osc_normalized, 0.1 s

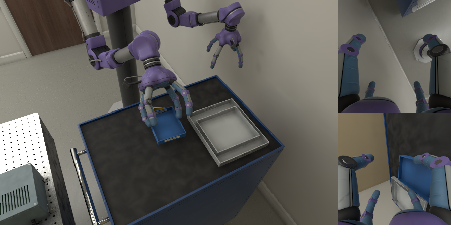R 781 -414 1089, 72 -35 -60, -7 82 -57, 147, tips 0 -86 179, 81 0 178, -2 80 178, -86 0 179. L 604 258 891, 0 0 -100, 0 -100 0, 195, tips 0 110 179, 110 0 179, 0 -110 179, -110 0 179. Camera 1148 -818 1756, -43 48 -76, 73 68 2

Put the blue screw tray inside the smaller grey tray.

[0.099, 0.100, -0.005, -0.002, 0.001, 0.010, -0.35, 0.000, 0.000, 0.000, 0.000, 0.000, 0.000, 0.000, 0.000, 0.000, 0.000, 0.000, 0.000, 0.000, 0.000, 0.000, 0.000, 0.000, 0.000, -1.00, 0.000, 0.000, 0.000, 0.000, 0.000, 0.000, 0.000, 0.000, 0.000, 0.000, 0.000, 0.000]
